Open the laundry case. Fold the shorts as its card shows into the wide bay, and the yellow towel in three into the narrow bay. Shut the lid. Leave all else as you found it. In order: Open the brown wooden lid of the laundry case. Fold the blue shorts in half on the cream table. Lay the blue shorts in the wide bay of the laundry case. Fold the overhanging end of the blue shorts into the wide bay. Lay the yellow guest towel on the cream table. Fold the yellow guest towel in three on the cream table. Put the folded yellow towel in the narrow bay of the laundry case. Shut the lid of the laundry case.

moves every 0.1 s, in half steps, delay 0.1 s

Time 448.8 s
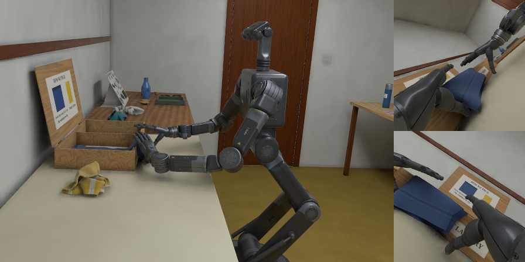C514 R444642751429564472440424476096t517494624i526640600m504650606r483642601l463622587e548627827 L446644709448554566518583447096t513491626i526360601m504350606r483359601l462378587e546628647

L497498508
hold
hold
L502498500
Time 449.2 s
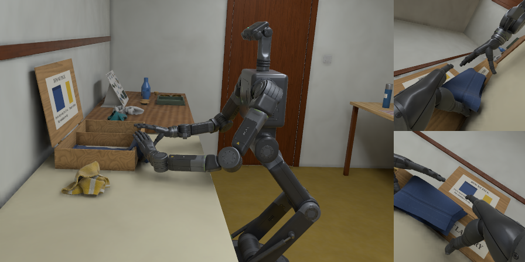C514 R444642751429564472440424476096t517494624i526640600m504650606r483642601l463622587e548627827 L445644710448554566518583447096t513491626i526360601m504350606r483359601l462378587e546628648

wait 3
L506488499506502499500
L512478498514502500500
L516474496518502500500
L516474496518502500500
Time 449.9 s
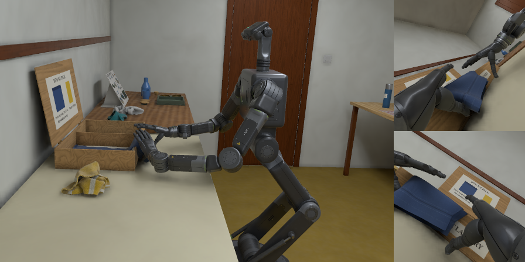C514 R444642751429564472440424476096t517494624i526640600m504650606r483642601l463622587e548627827 L447641710449549571518587454096t513492626i526360601m504350606r483359601l462378587e547629648

L514474498516498500500
L516476498516496500500
L516476498516494500500
L516476498514494500500
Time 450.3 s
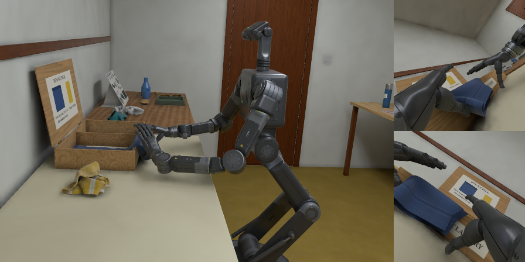C514 R444642751429564472440424476096t517494624i526640600m504650606r483642601l463622587e548627827 L450636709448540575519591464096t513492626i526360601m504350606r483359601l462378587e551631649

L514476500514492502500
L514478500514490502500
L514480502510488503500
L514480502509488505500
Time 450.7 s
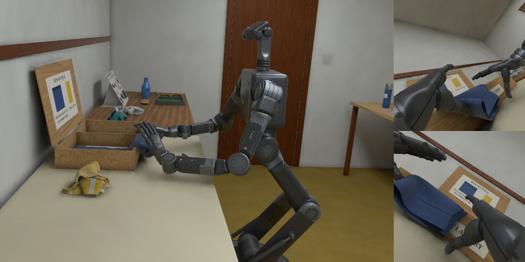C514 R444642751429564472440424476096t517494624i526640600m504650606r483642601l463622587e548627827 L452631710442533574520594474096t513492626i526360601m504350606r483359601l462378587e557634651

L514480502507486507500
L514482502507486507500
L515482504507484505500
L513482504507486505500
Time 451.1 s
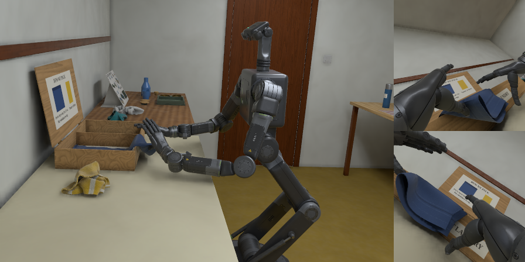C514 R444642751429564472440424476096t517494624i526640600m504650606r483642601l463622587e548627827 L455627710433526570518596481096t513492626i526360601m504350606r483359601l462378587e564638655

L508488501
hold
hold
hold
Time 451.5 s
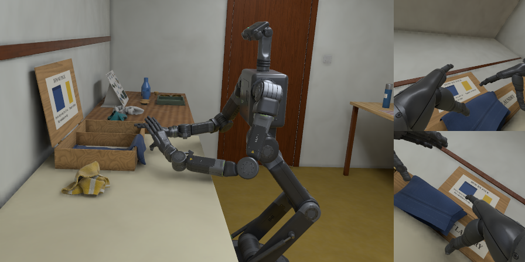C514 R444642752429564472440423476096t517494624i526640600m504650606r483642601l463622587e548627827 L455626710430524568517597483096t513492626i526360601m504350606r483359601l462378587e566639657

hold
L502498500500498500500
hold
hold
